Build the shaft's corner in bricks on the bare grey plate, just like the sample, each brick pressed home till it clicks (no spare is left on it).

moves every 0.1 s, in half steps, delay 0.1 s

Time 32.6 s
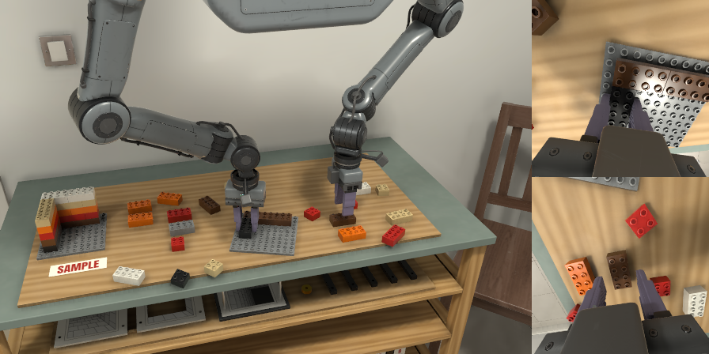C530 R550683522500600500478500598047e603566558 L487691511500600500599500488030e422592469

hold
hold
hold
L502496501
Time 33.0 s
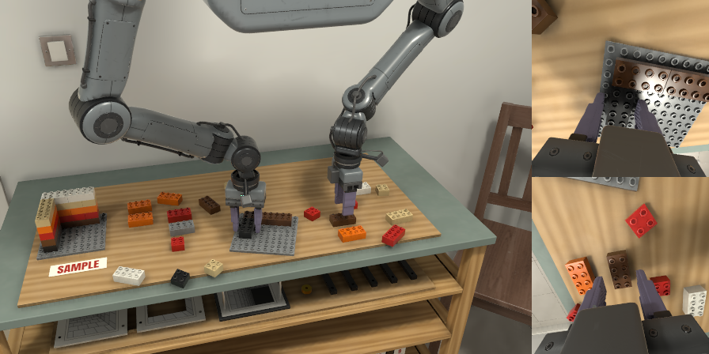C530 R551683522500600500478500598047e603566558 L487691511500600500599500488046e422592469

L502484501
L500472500
L495468497
L490470489500502500500
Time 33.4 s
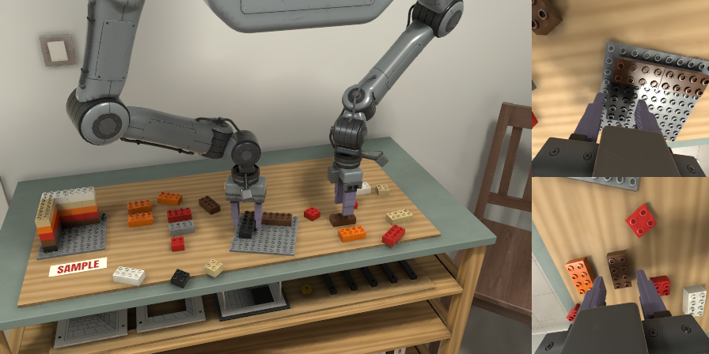C530 R551683522500600500478500598047e603566558 L487686511500600500599500488046e421591468

L472482466500510500500
L450494440500520500500
L427500413500526500500e413454488
L416502397500532500500
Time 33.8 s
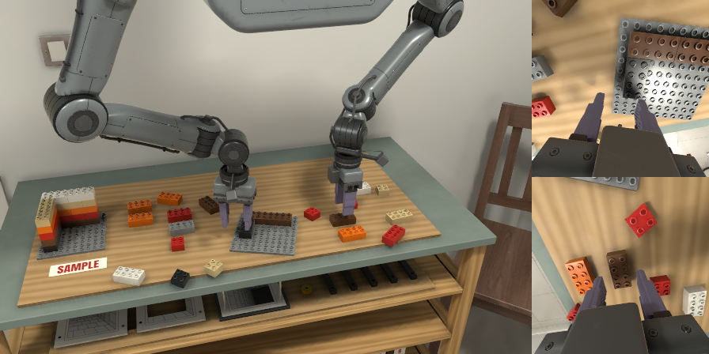C530 R551683522500600500478500598047e603566558 L479683501500600500597500477046e413588463

L410502388500534500500
L411500387500534500500
L418500398500532500500
L430500416500526500500
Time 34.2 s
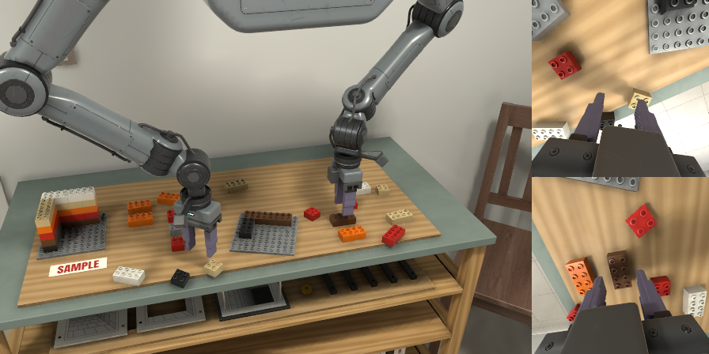C530 R550683522500600500478500598047e603566558 L459683476500600500588500453046e393573460

L454500445500518500500
L477502469500510500500
L493502489
hold
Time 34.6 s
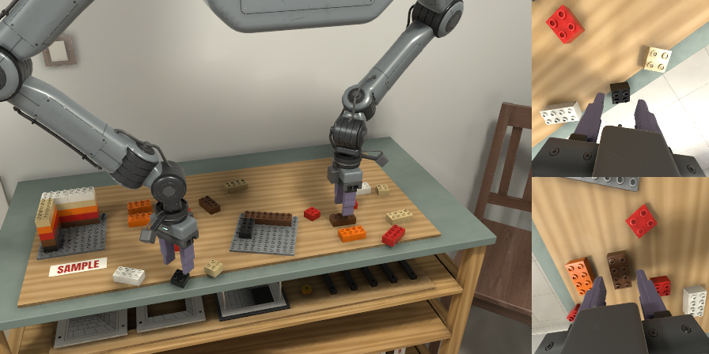C530 R551683522500600500478500598047e603566558 L450683466500600500582500443046e386565457

hold
L500508500500486500500
L501516498500474500500
L502516497498476499500
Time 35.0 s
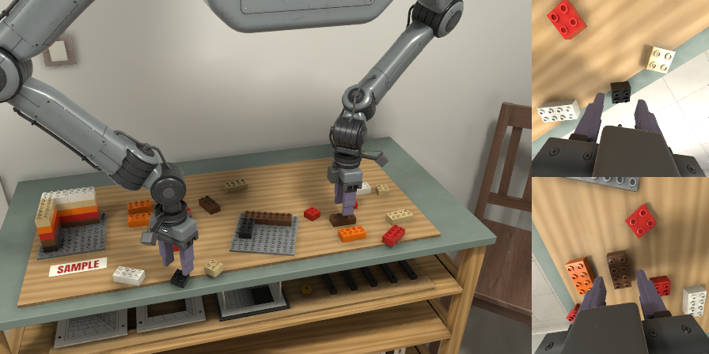C530 R551683522500600500478500598047e603566558 L450685465500600500587500451046e387566455

L502514497500482500500
L500518500500490500500e508510505
L500526500
L499524502
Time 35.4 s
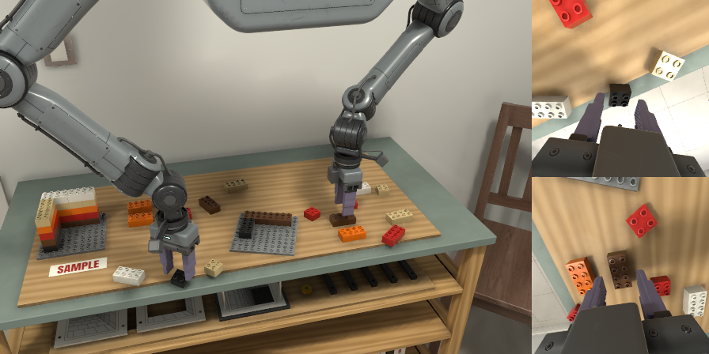C530 R551683522500600500478500598047e603566558 L451688465500600500591500459046e388568455

L501516498500500500460
L501508498500500500460
L500502500500500500460
hold
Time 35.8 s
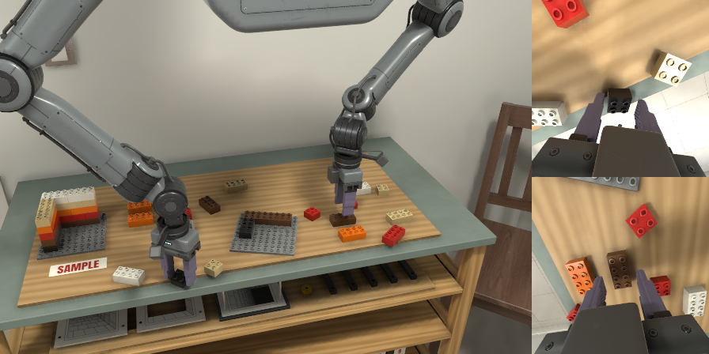C530 R551683522500600500478500598047e603566558 L451692465500600500591500459044e390570456

L500500500500500500460
L500500500500500500468
L500498500
L500488500
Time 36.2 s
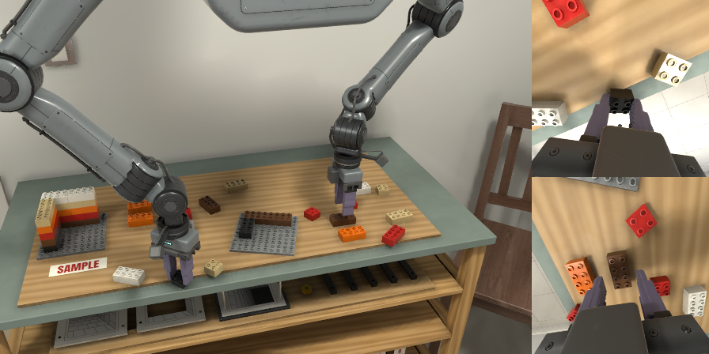C530 R551683522500600500478500598047e603566558 L451691465500600500591500459031e390570456

L500476500
L499462502
L506454506500498500500
L520468520500494500500
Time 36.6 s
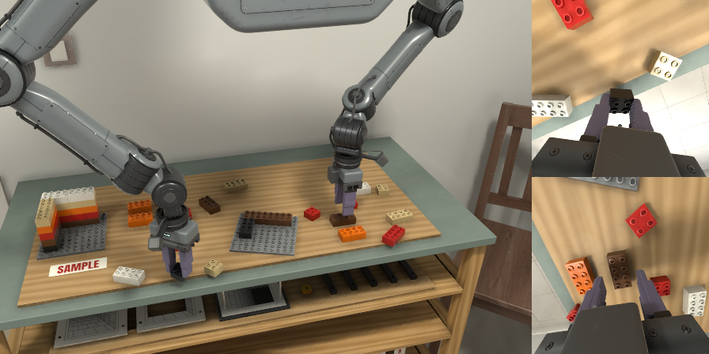C530 R551683522500600500478500598047e603566558 L451685465500600500591500459031e388567455

L540488537500490500500
L565498562500484500500
L583500579500480500500e553558524
L594500588500478500500e568564524
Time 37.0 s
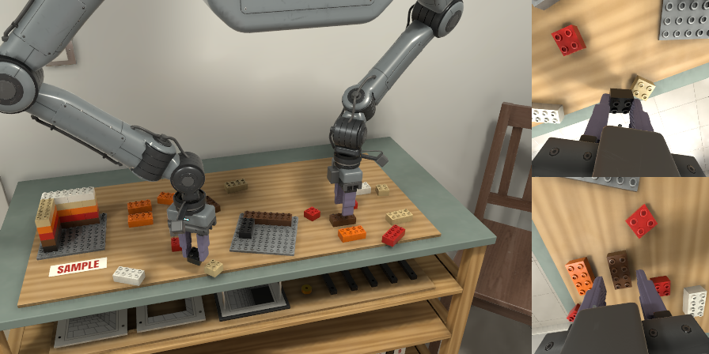C530 R550683522500600500478500598047e603566558 L462682476500600500595500469031e391570456

L592500589500478500500e580564515
L584500577500480500500e581556511
L568500564500482500500e571544512
L543500541500488500500
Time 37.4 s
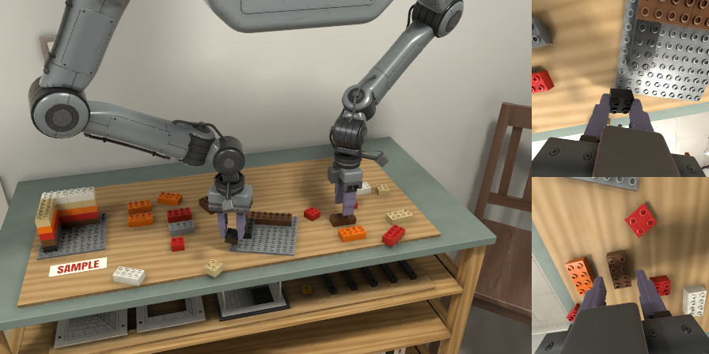C530 R551683522500600500478500598047e603566558 L483682495500600500599500486031e411586461

L520500520
L506500506
L502500501500500500500
hold
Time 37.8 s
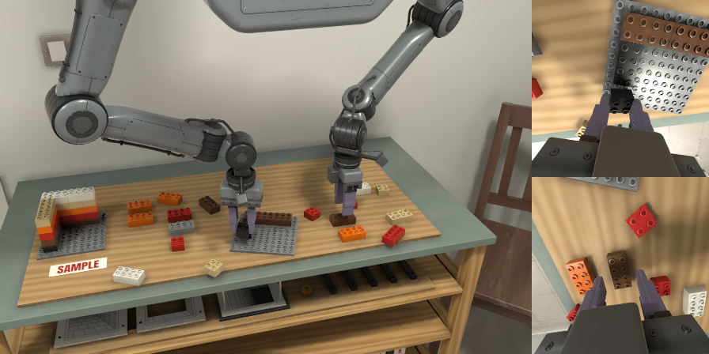C530 R551683522500600500478500598047e603566558 L485682498500600500599500488031e414588461

hold
L487498501
L470496502
L447498505
L430500505
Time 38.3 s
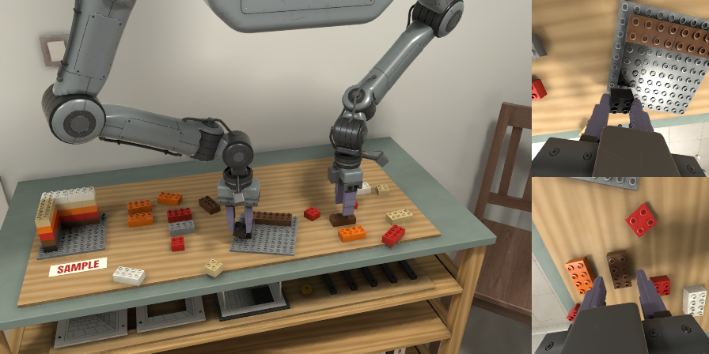C530 R551683522500600500478500598047e603566558 L483682498500600500599500488031e412587460

L425506507
L430512505
L453522503
L476528501
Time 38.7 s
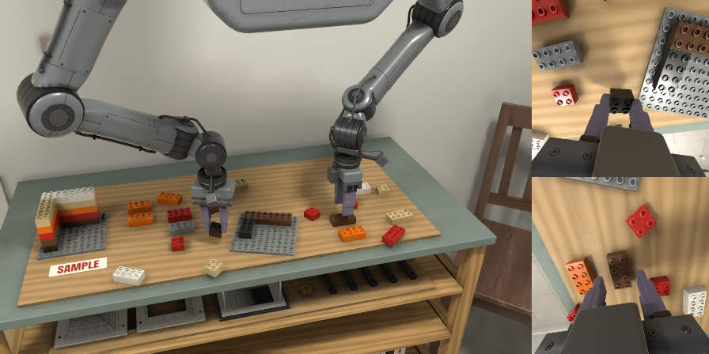C530 R550683522500600500478500598047e603566558 L466684500500600500599500488031e403581457

L492528502e499502513
L499522502
L500514500
L501510498500500500515
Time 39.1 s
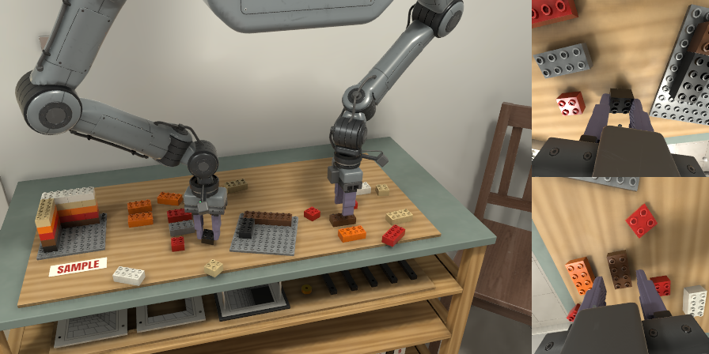C530 R551683522500600500478500598047e603566558 L464689500500600500599500488031e404582459

hold
hold
hold
hold
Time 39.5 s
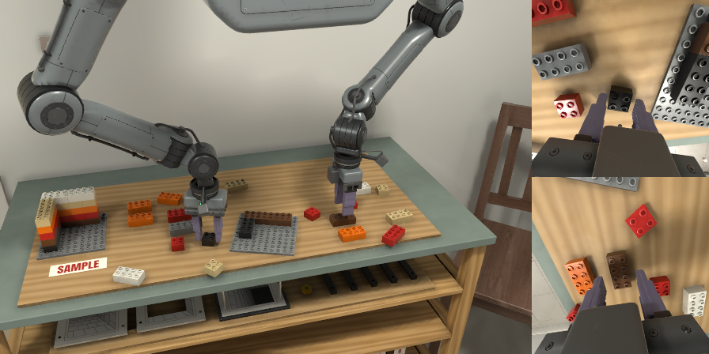C530 R551683522500600500478500598047e603566558 L464690500500600500599500488046e404582460

hold
L500500500
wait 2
L498506506
L497512512500502500460
L499508509500502500460
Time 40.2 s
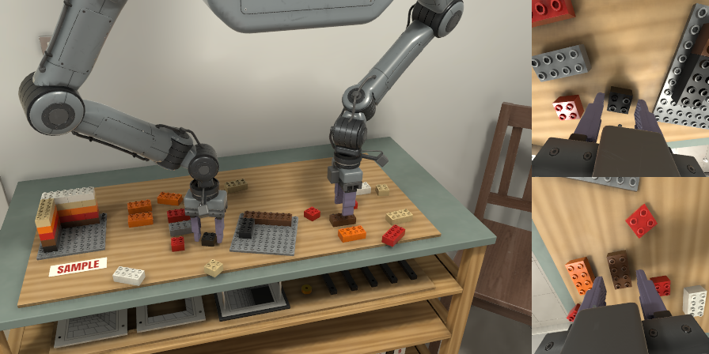C530 R551683522500600500478500598047e603566558 L463691501500600500599500487046e405583461

L501502503500500500460
L498500499500500500460
hold
L500500500
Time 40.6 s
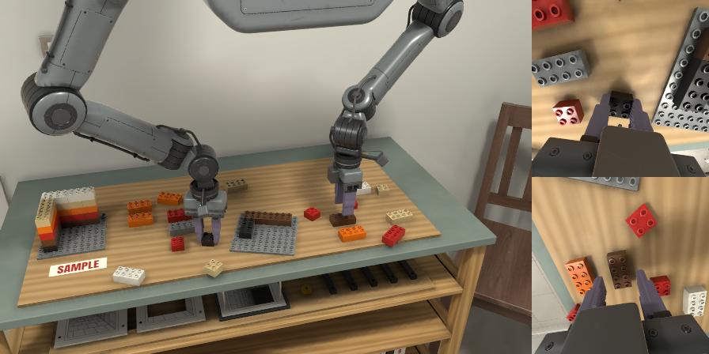C530 R551683522500600500478500598047e603566558 L463692501500600500599500487030e405583461

L502498501
L502488501
L501474498
L501460498
L508454498
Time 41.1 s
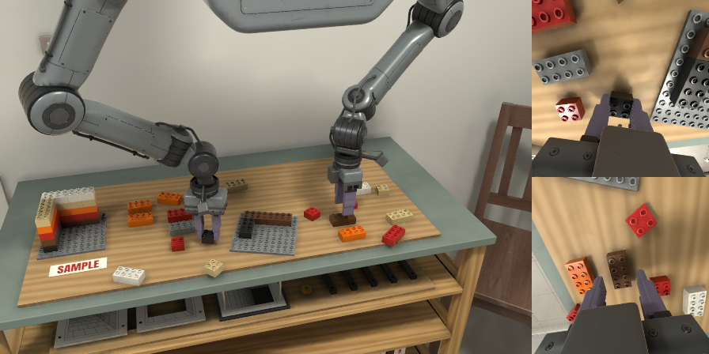C530 R551683522500600500478500598047e603566558 L464688501500600500599500487030e403582459

L535468494
L565488491
L586498488500498500500e543528515
L587500486e544526521
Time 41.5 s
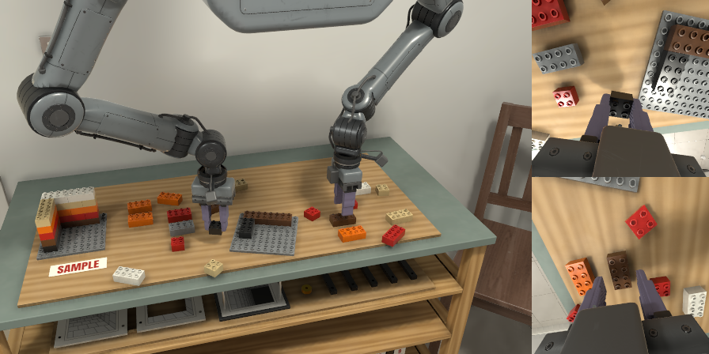C530 R550683522500600500478500598047e603566558 L471682500500600500599500487030e406583458

L562500492
L534502495
L513502499
L503500499
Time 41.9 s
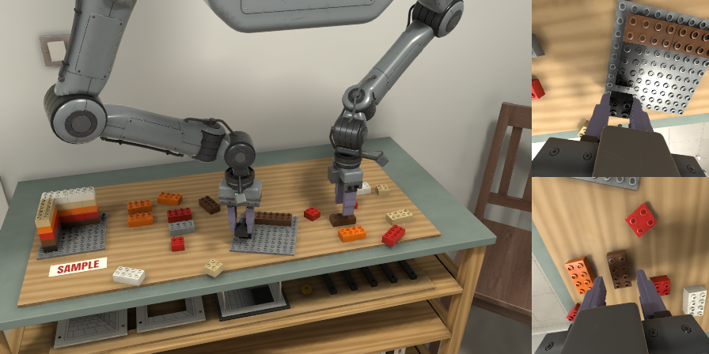C530 R551683522500600500478500598047e603566558 L485682498500600500599500488030e414588462

hold
hold
R500512500 L502518501
R498526499 L502534504
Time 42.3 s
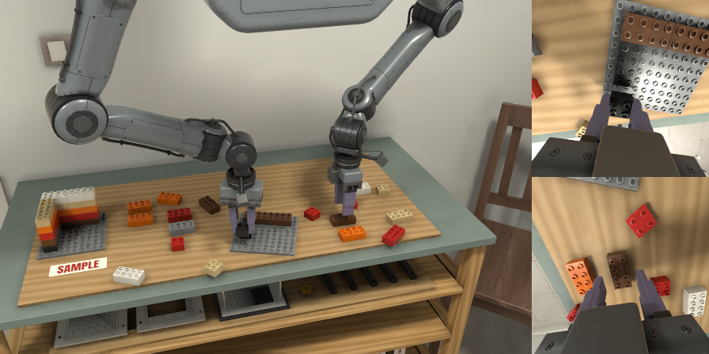C530 R551684522500600500478500598047e603566557 L485684498500600500599500488030e414588462

R499532497 L502532508
R500530500 L499522509
R500524500 L498514503
R500516500500500500460 L498506499
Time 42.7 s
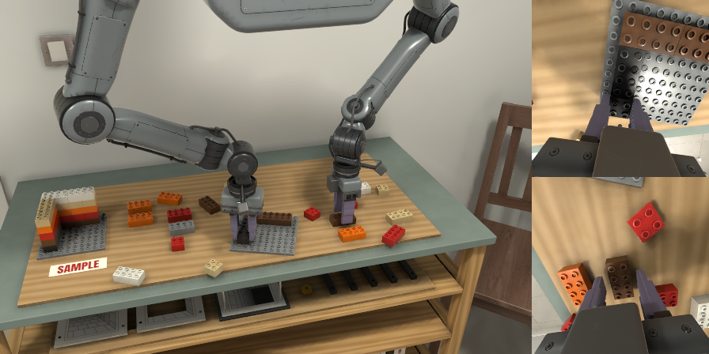C530 R550690522500600500478500598047e601569556 L486689500500600500599500488030e416589464

R500508500500500500460 L499502497
R500502500500500500460 L504502498
L501502498
R501500498500500500460 L496502500
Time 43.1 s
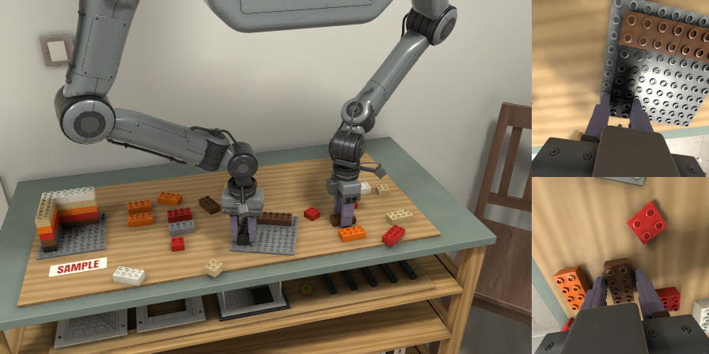C530 R550692522500600500478500598037e600570555 L486689499500600500599500488030e416589465

R500500500500500500469 L498502499
L501504498
L499512497
L496520495
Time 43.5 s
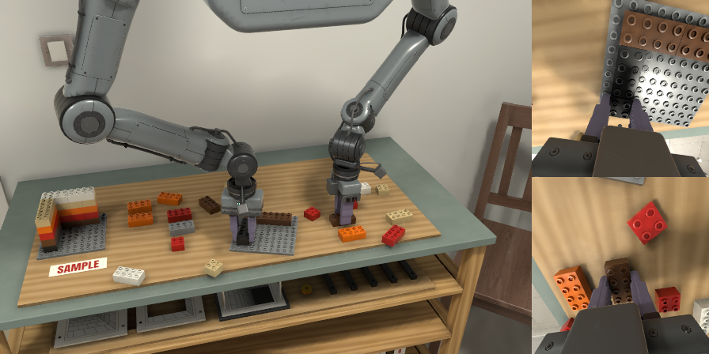C530 R550692522500600500478500598031e600570555 L485690499500600500599500488030e416589464

L496518495
hold
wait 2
R501500498 L498508496500500500516
L501502498
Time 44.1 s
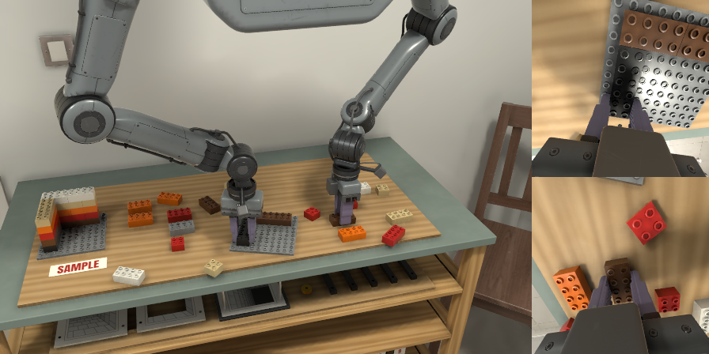C530 R550692522500600500478500598031e600570555 L485690499500600500599500488030e416589465

hold
R501498498 L501500498
R500486500
R499470502 L501496503
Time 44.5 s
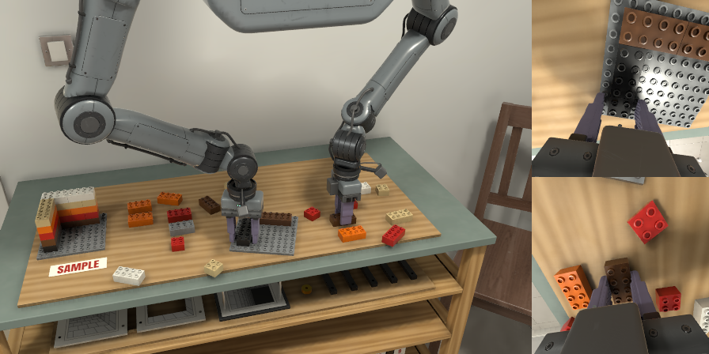C530 R551691522500600500478500598031e600570555 L486690499500600500599500488046e416589465

R497446501500502500500e520476513 L502484501
R488430500500510500500e523474512 L500472500
R462448500500532500500e505500496 L496470502500498500500
R433476498500558500500e481530481 L487474509500494500500
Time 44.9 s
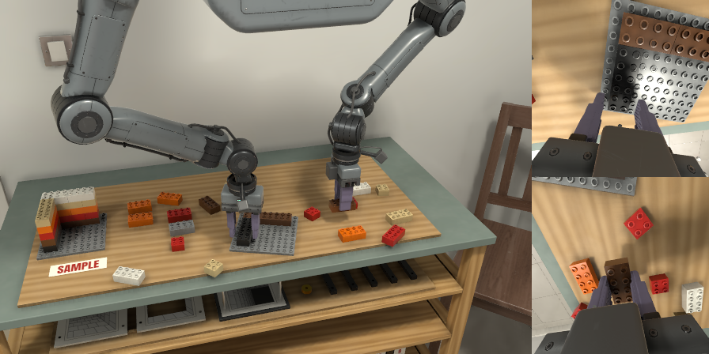C530 R548679522500600500484500599031e604565557 L486686499500600500599500488046e415589463

R403492493500582500500e457558463 L462484526499484502500
R384498493500598500500e442572446 L439494547499472502500e494494480
R378500494500606500500e432574436 L414500569500460500500e496494481
R378500494500608500500e426570427 L395502583500452500500e504498483
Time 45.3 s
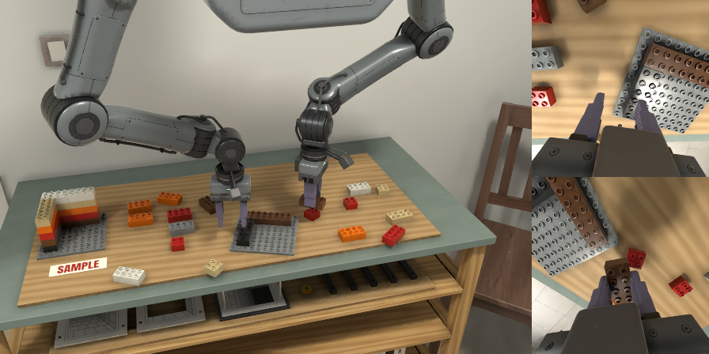C530 R523677521500600500557500582031e592580546 L473683510500600500600500509046e414587458

R378500494500608500500e423562420 L388500587500448500500e511504493
R382500496500606500500e419552418 L389500589500448500500e515508507
R391500497502598501500e423538427 L396500581500452500500e516510520
R407500498503584499500e433524441 L413500570500460500500e512508526
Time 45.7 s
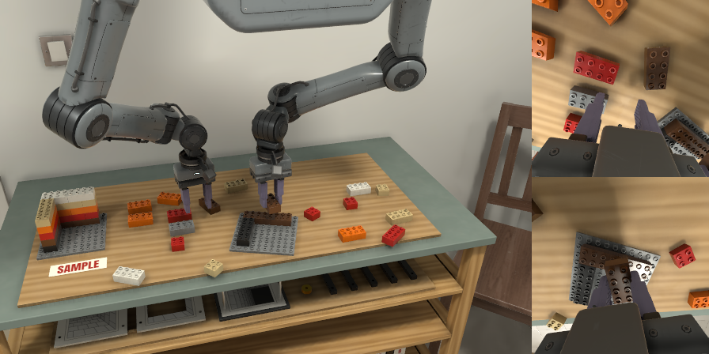C530 R500677520500600499597500525031e579590532 L451683526500600500591500543046e416588458

R439500499502556501500e454512464 L443500545500474500500
R469500500502528501500e478504486 L472500525502486501500
R490500501502510501500
L499500502
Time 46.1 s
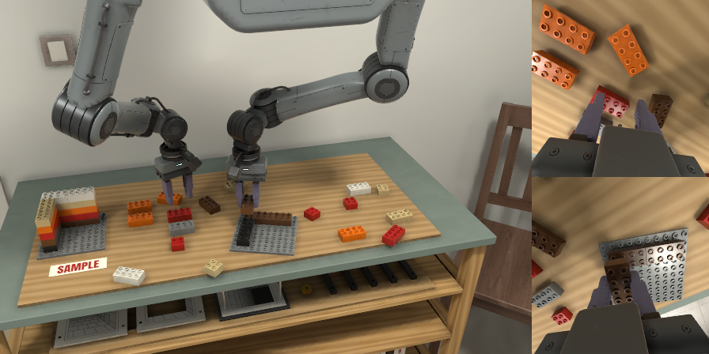C530 R488677519500600500599500488031e568594523 L441683535500600500582500558046e418590462

R502500501500500500500
R502500501
hold
R500502500
R501518498
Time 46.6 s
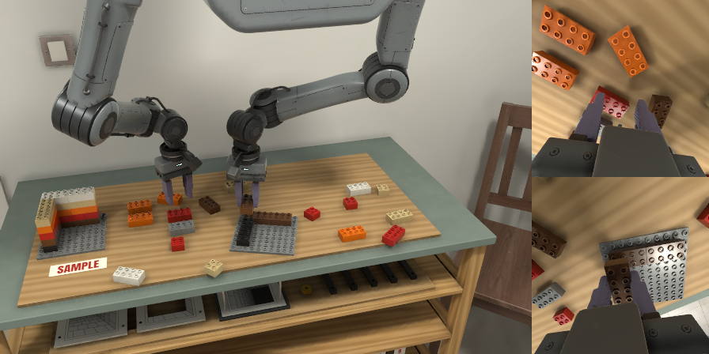C530 R488677519500600500599500488031e568594523 L440683535500600500582500558046e417589462

R501532498
R501532498
R501526498
R498514499
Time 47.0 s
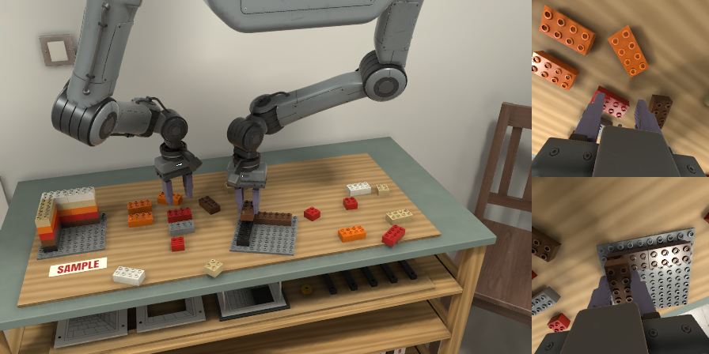C530 R488684519500600500599500488031e566593525 L440683535500600500582500558046e417589462

hold
R501502498
R504500498
R503500502
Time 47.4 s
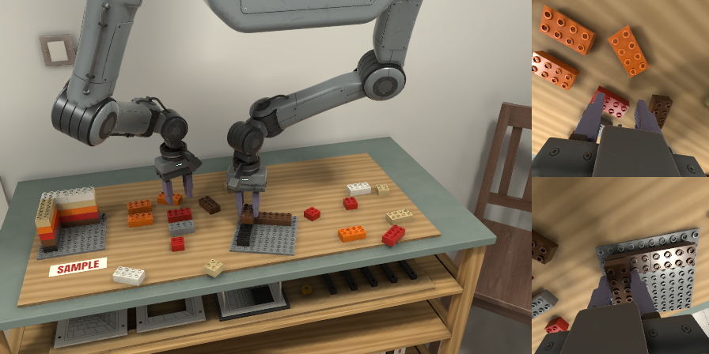C530 R488685519500600500599500488031e566593525 L440683535500600500582500558046e417589462

R500500504
R496502502500502500500
R497504498
R502514497
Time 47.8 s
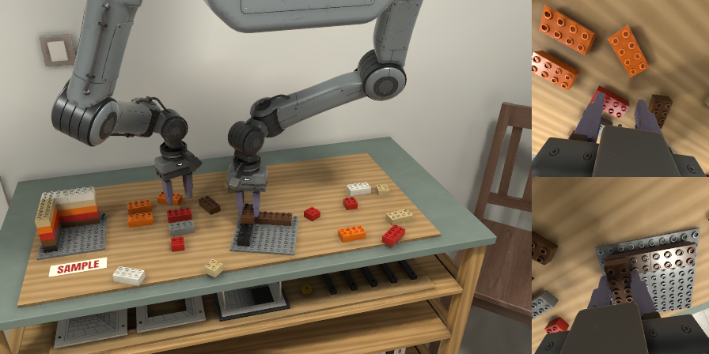C530 R488685519500600500599500487031e566593525 L441683535500600500582500558046e417589462

R507526497
R508526498
R508520498
hold
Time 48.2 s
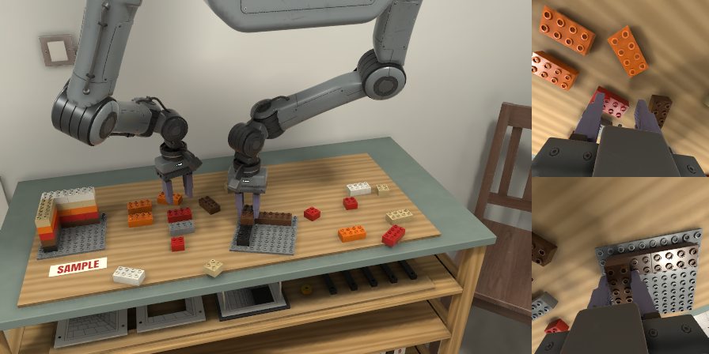C530 R488686519500600500599500487031e566593526 L440683535500600500582500558046e417589462

hold
R504510498498500499510
R501502498500500500515
R501500498
L500500500
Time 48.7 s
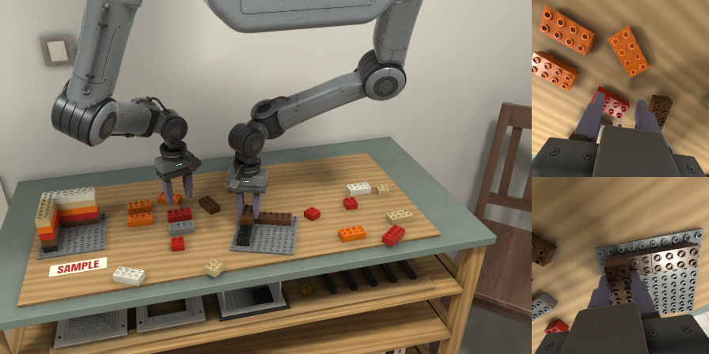C530 R488686519499600500599501488031e566593525 L440683535500600500582500558046e417590462

hold
hold
hold
R500498500
R500484500e499500502
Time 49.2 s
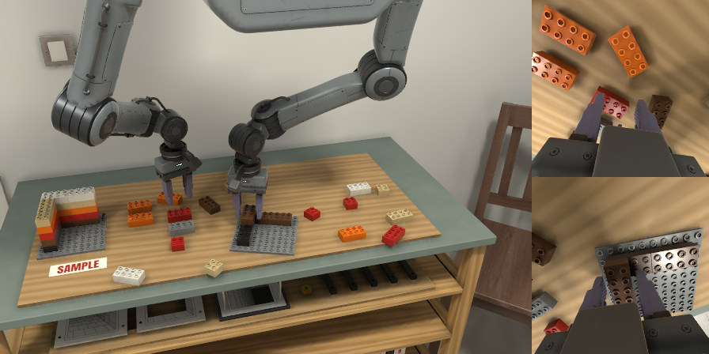C530 R488686519499600500599501488046e566593525 L440683535500600500582500558046e417589462

R500470500 L503500499
R504466500 L514500504
R517472496498502499500 L534500510
R548484492499506497500 L566500518
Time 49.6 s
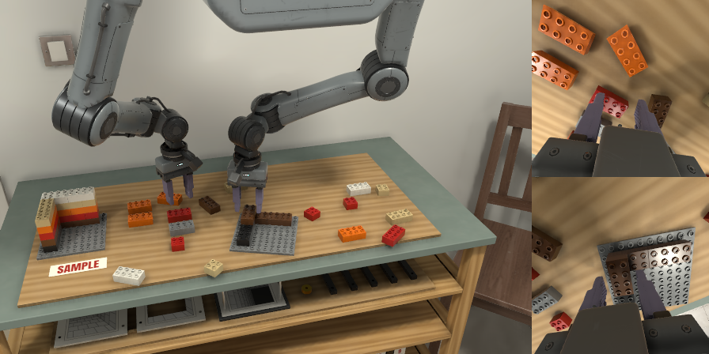C530 R488681519499600500599501488046e569593525 L442683536500600500582500558046e418590463

R581496488501512498500 L588500525
R618502482500516500500e612484502 L577500520
R638502476500518500500e630468511 L546500513
R642500474500520500500e632454515 L517502506
